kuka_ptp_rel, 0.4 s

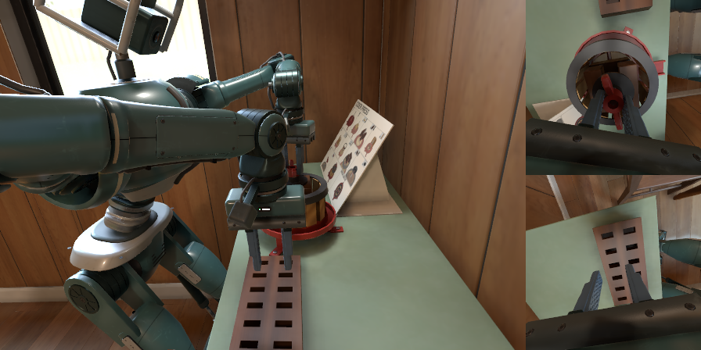R joints 123 54 -123 123 -76 76 -37, 374 -219 169, 0 1 -100, -99 -16 0, 37. L joints 105 40 -96 123 -78 87 -21, 355 120 190, 0 -1 -100, -97 22 0, 28. Torso joints 330. Base. Camera 487 -607 480, -26 89 -38, 97 24 -10

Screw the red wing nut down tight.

L: PTP_REL {A1 -0.01, A2 -0.05, A3 0.03, A4 -0.01, A5 -0.03, A6 -0.02, A7 0.00}
L: GRIP(50.3)
